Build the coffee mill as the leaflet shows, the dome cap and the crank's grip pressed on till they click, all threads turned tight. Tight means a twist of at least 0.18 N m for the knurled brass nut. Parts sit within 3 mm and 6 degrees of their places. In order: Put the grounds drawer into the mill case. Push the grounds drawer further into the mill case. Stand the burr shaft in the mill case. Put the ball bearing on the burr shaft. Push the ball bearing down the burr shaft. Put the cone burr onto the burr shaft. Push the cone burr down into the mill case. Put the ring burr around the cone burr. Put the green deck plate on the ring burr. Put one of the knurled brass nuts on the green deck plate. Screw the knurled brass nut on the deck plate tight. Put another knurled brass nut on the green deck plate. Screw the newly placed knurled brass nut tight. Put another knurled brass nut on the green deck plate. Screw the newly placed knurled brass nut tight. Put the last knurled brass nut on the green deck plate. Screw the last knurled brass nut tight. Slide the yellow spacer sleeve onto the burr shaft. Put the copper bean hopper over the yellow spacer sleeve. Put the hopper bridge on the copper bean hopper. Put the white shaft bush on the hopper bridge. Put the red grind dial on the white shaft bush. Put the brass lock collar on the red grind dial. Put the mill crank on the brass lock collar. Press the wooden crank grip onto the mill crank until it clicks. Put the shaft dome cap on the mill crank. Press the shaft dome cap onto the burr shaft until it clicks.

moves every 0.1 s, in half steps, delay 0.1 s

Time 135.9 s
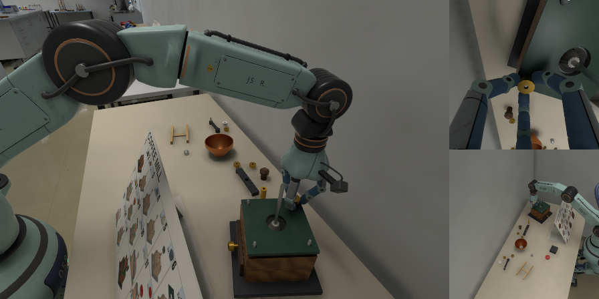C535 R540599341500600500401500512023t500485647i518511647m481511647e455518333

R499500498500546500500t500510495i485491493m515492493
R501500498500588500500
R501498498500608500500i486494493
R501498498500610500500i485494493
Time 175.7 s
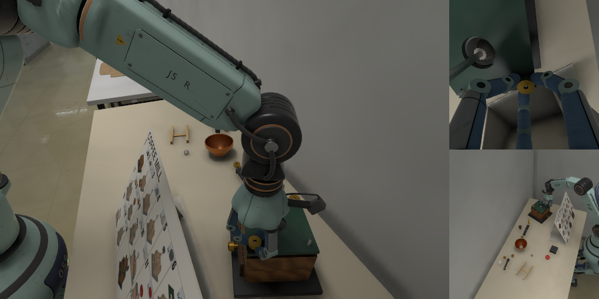C535 R513599314499600500430499429019t500485646i516510646m484509647e437496323

R501498498500594500500t500499500i501501500m499500500
R499498498500520500500t500497500i502502500m497501500
R500498500500436500500t500495500i504503500m496502500
R499500502500396500500i503502500
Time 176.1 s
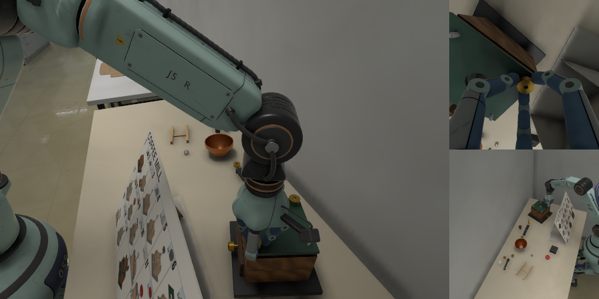C535 R513599314499600500403499476023t500483646i518511647m482509647e437495323

R499500502500390500500i501500500
R499500502500388500500t500498500m499501500
R498500501500388500500
R498500501500390500500t500498500
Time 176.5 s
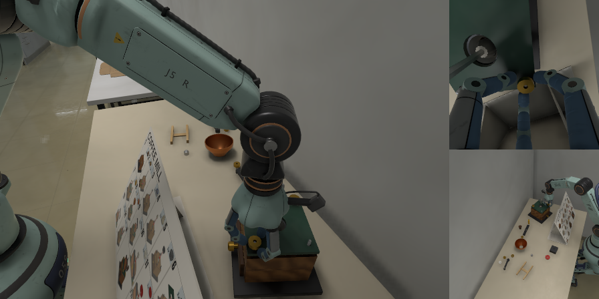C535 R513599314500600500450499413030t500478646i520512646m480511647e437495324

R500500500500390500500
R500500500500390500500i501500500
R498500499501390502500
R498500499501390502500
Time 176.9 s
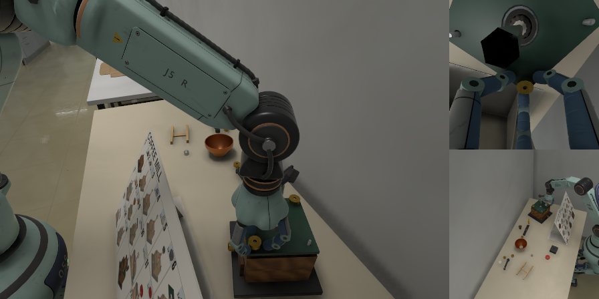C535 R513599314500600500521500402031t500477646i520512646m479511647e437495324

R498500499500388500500
R499500498500390500500
R499500498500388500500
R499500498500390500500
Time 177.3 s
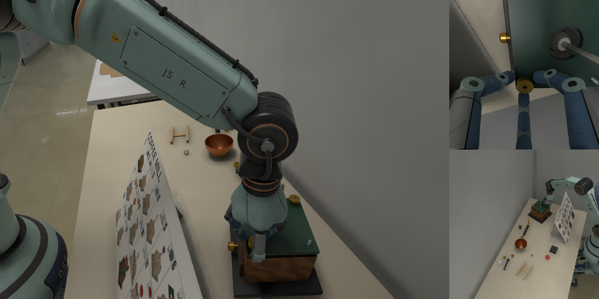C535 R513599314500600500591500459031t500477646i521512646m479511647e436495323

R500500500500388500500
R500500500500390500500
R501500498500392500500
R501500498500390500500
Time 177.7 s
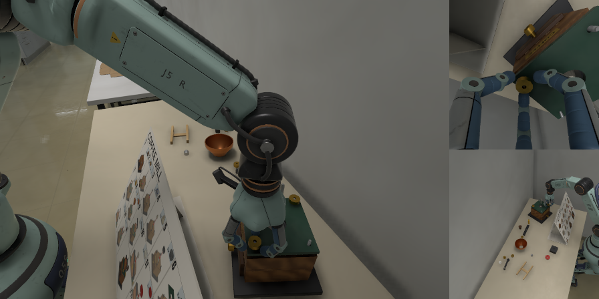C535 R513599314500600500591500541031t500477646i521512646m479511647e436495323

R500500500498390501500
R500500500498390501500
R502500499500390500500
R502500499500388500500
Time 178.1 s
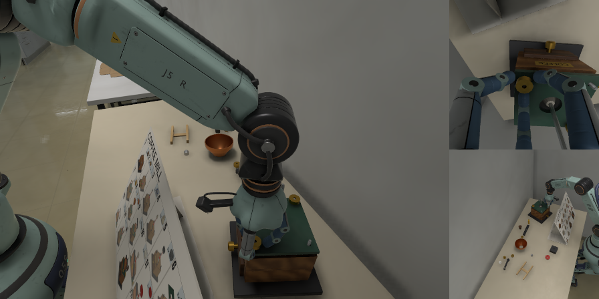C535 R513599314500600500532501595031t500477646i521512646m479511647e437495323

R502500499500388500500
R502500501500388500500
R502500499500388500500t500505500i496498500m505497499
R501500502500388500500
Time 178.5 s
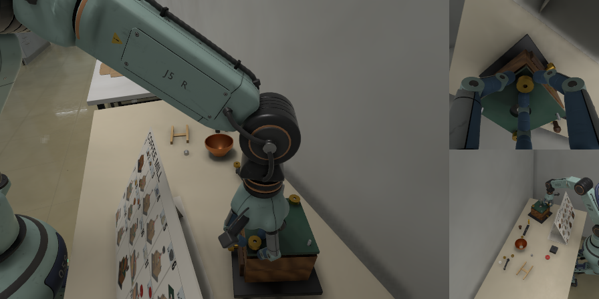C535 R513599314500600500461500592031t500477646i521512646m479511647e437495323

R501500502500398500500t500505500i496498500m505498500
R501500502500434500500t500505500i496497500m504498500
R500500500500476500500t500504500i500499500m500501500
Rt500501500i499498499m502500499
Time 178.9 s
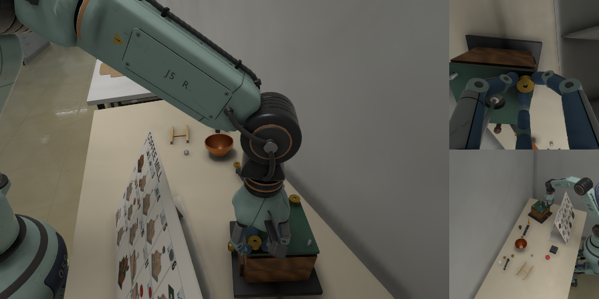C535 R513598314500600500407499536022t500483647i517511647m483509647e437495323

Rt500504498i493495497m507497497
R499502498500508500500t500508496i488492494m513494494
R499500498500546500500t500510495i485490492m516492492
R499500498500588500500i486491492
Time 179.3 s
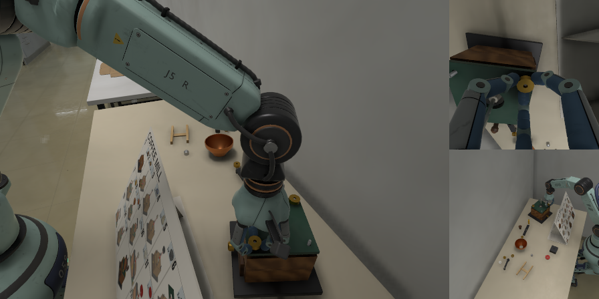C535 R513599314500600500407500537020t500484646i516510647m484508646e437495323

R499500498500606500500m514493493
R498500499500610500500
R498500499500610500500
R498500499500610500500
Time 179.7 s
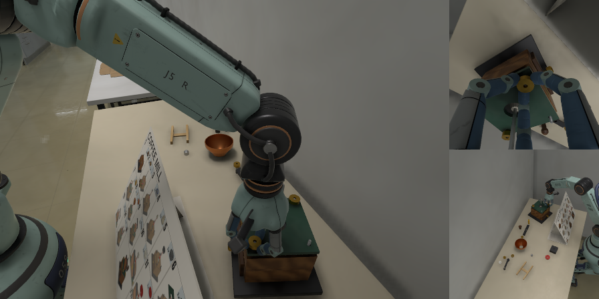C535 R513599314500600500456500590019t500484646i517509646m485508646e437495323

R496500501500610500500i485493493
R496500501500610500500
R496500501501610502500
R497500503501612502500
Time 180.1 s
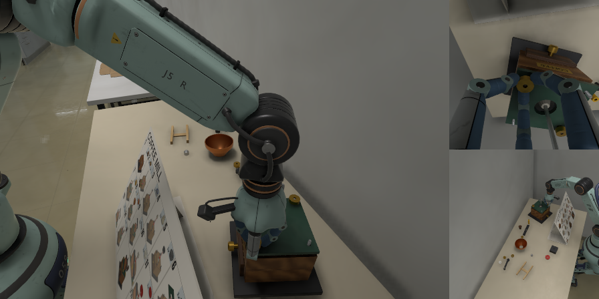C535 R513599313500600500536500593019t500484646i516510646m485508646e437495323

R497500503500614500500
R497500505500612500500
R499500504500610500500
R499500504500612500500
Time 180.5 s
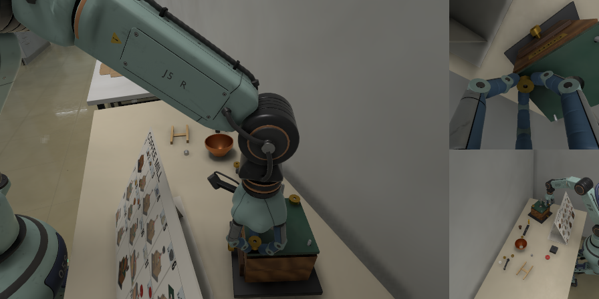C535 R513599313499600500593501536019t500484646i516510646m484508646e437495323

R500498506500610500500
R502498506501610498500
R502500506501610498500
R503498503500612500500
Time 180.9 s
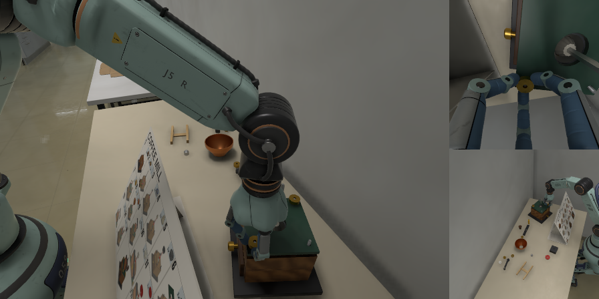C535 R512599314499600500589500455019t500484646i516510646m484508646e437495323

R503498503500612500500
R503500503499610498500
R505498503499612498500
R505498503502610499500
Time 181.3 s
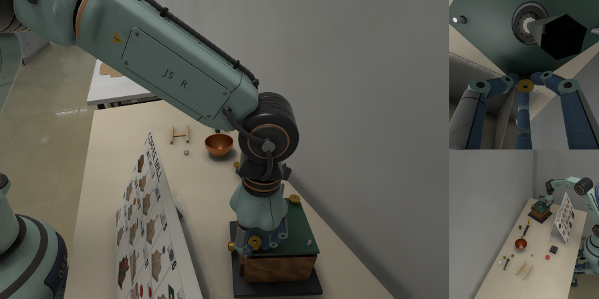C535 R512599314499600499536500407019t500484646i516510647m484508646e437495324

R504500501502610499500
R504498501499610498500
R504498501499612498500
R504498499500610500500t500507497i489494495m511495495
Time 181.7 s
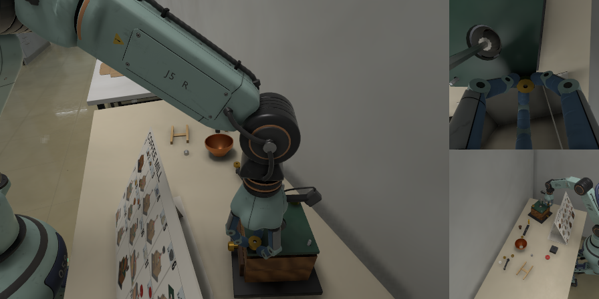C535 R513599314499600500445499416019t500484646i516510647m485508647e437495323

R504498499500612500500t500502499i496498498m504498498
R503498497499596498500t500499500i501501500m499500500
R502498499499518498500t500497500i502501500m497501500
R500500500500436500500t500495500i504502500m496501500
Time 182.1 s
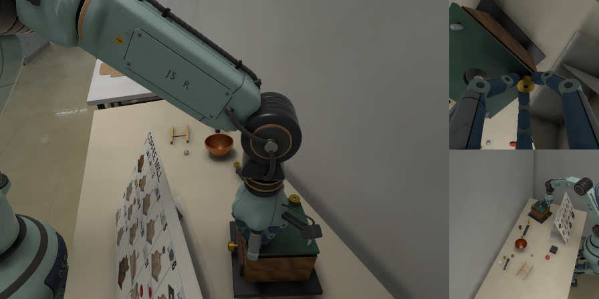C535 R513599314500600500402500479021t500484646i517511647m484509647e437495323

R501500502500398500500
R501500502500390500500i502501500
R499500502500388500500t500498500m499501500
R498500501500388500500t500498500
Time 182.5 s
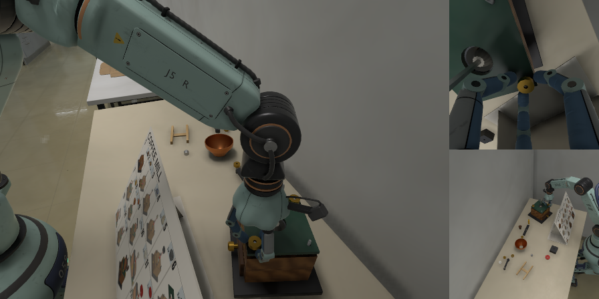C535 R513599314500600500433500426029t500479646i521513647m480510647e437495323

R498500501500388500500i500499500m500501500
R498500501500388500500
R498500501500390500500
R498500499500388500500
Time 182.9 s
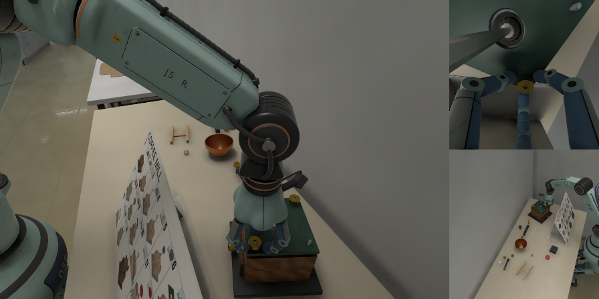C535 R513599315500600500510500401031t500477646i521512647m480511647e437495323

R498500499498390501500
R499500498498390501500
R500500500501388502500
R499500498501388502500
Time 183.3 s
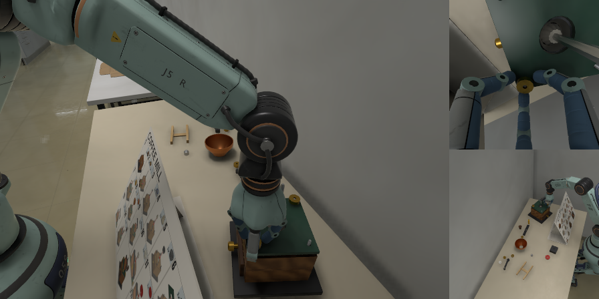C535 R513599314500600499580500441031t500477646i521512647m480511647e436495324

R499500498500392500500
R499500498500390500500
R499500498500390500500
R501500498500390500500
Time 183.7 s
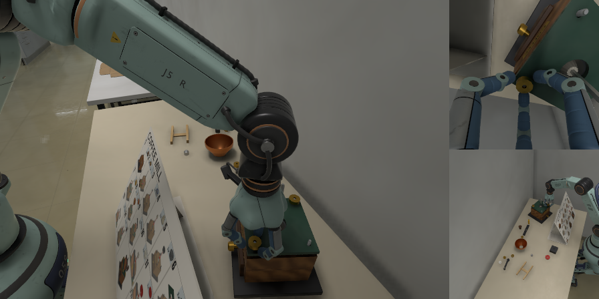C535 R513599314500600500598500521031t500477646i521512647m480511647e436495323

R502500499500388500500
R502500499500390500500
R500500500500390500500
R500500500498388501500
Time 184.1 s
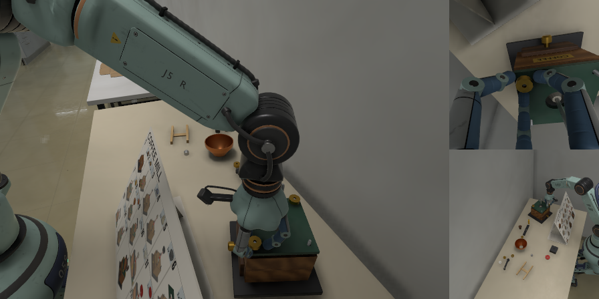C535 R513599314500600500551500586031t500477646i521512647m480511647e437495323

R502500499498388501500
R502500499500388500500
R502500499500392500500
R502500499500390500500t500504501i495497500m505497500
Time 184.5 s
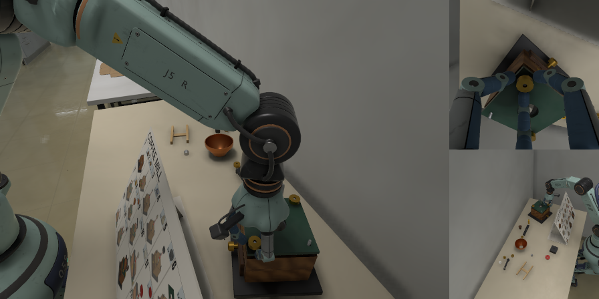C535 R513599314500600500470500595031t500477646i521512647m480511647e437495323

R501500502500390500500
R501500502500398500500t500505500i495497499m505497499
R501500502500436500500t500506499
Rt500506499i499499499m502501499
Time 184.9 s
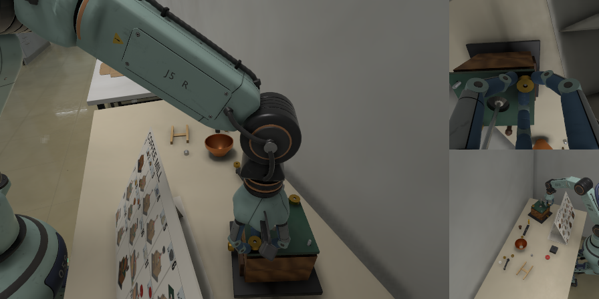C535 R513598314500600500410500544023t500481647i517511647m483508647e437495323

Rt500501500i498498499m503500499
R500500500500500500500t500503498i492494496m508497497
R500500500500508500500t500507496i487491493m513494494
R499500498500546500500t500510495i484490492m516492492
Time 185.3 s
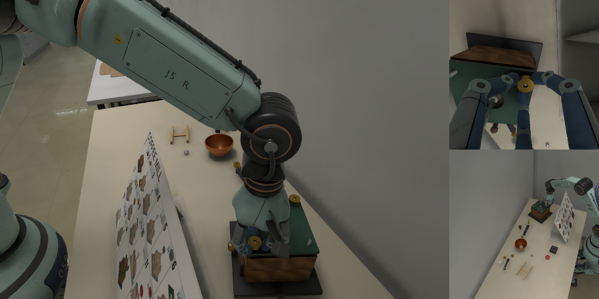C535 R513599314500600500406500535021t500483647i517511647m483508647e437495323

R499500498500586500500m515493492
R499500498500606500500
R498500499500612500500
R498500499500610500500i485492492m513493493
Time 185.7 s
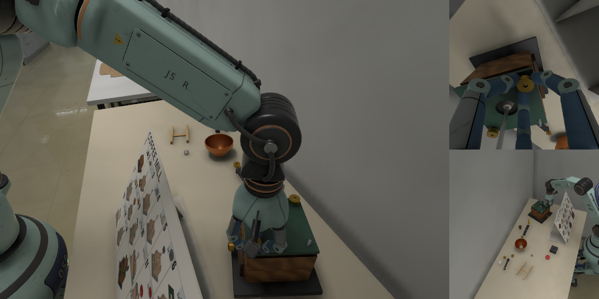C535 R513599314500600500437500578019t500484646i517509647m485508646e437495323

R498500499500610500500i484492492
R496498499500608500500
R496498501500610500500
R497500503500610500500
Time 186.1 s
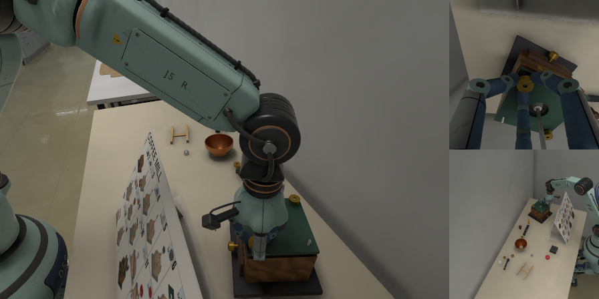C535 R513599313500600500515500599019t500484646i516510647m484507646e437495323

R497500503500608500500
R499498502500610500500
R499498502500610500500
R499500504502612499500
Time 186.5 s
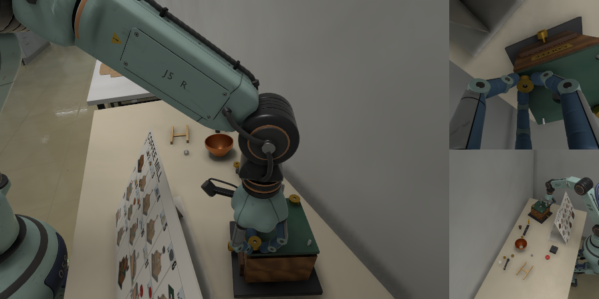C535 R513599313499600499582501557019t500484646i516510647m484507646e437495323

R499498504502610499500
R499498504500610500500
R501498504500608500500
R501498504500610500500
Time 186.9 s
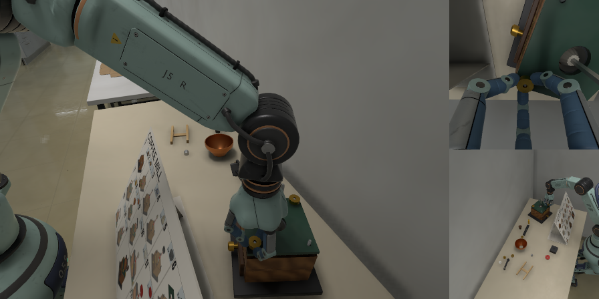C535 R512599314499600500597501477019t500484646i516510647m484507646e437495323

R501498504499610498500
R504498505499596498500
R503498503500586500500
R505498503500580500500i484494492
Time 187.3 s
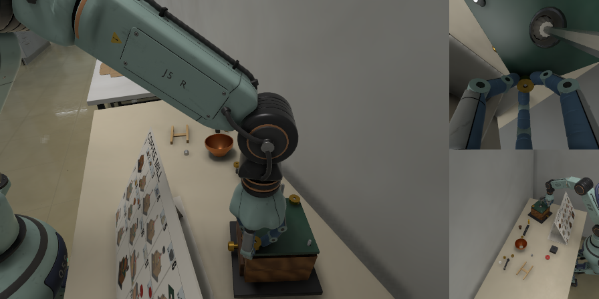C535 R512599314499600499553500415019t500484646i516509647m485509646e437495323

R505498503499578498500
R504498501499578498500i484496492m512489492
R502498499502572499500i484499494m512486492
R500498500502544499500i484502494m510483492
